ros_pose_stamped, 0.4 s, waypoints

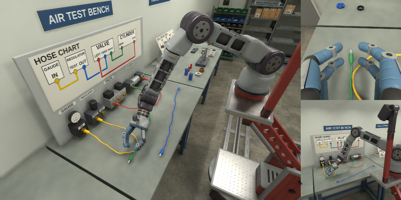R 630 567 928, -7 80 -59, 100 8 -1, 30, tips 18 -23 146, 18 23 147, -18 23 147, -18 -23 147. Camera 334 946 1556, 37 -71 -60, -88 -47 0
pose: {position: {x: 0.6302, y: 0.5673, z: 0.9276}, orientation: {x: -0.605, y: -0.656, z: -0.303, w: 0.334}}
gripper: {position: 0.0303}
thumb: {thumb_x: 0.0185, thumb_y: -0.0233, thumb_z: 0.1463}
index: {index_x: 0.0184, index_y: 0.0230, index_z: 0.1467}
middle: {middle_x: -0.0184, middle_y: 0.0232, middle_z: 0.1467}
ring: {ring_x: -0.0184, ring_y: -0.0233, ring_z: 0.1468}

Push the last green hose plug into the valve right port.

pose: {position: {x: 0.6283, y: 0.5858, z: 0.8932}, orientation: {x: -0.597, y: -0.638, z: -0.328, w: 0.358}}
gripper: {position: 0.0202}
thumb: {thumb_x: 0.0185, thumb_y: -0.0180, thumb_z: 0.1463}
index: {index_x: 0.0184, index_y: 0.0180, index_z: 0.1467}
middle: {middle_x: -0.0184, middle_y: 0.0182, middle_z: 0.1467}
ring: {ring_x: -0.0184, ring_y: -0.0183, ring_z: 0.1468}
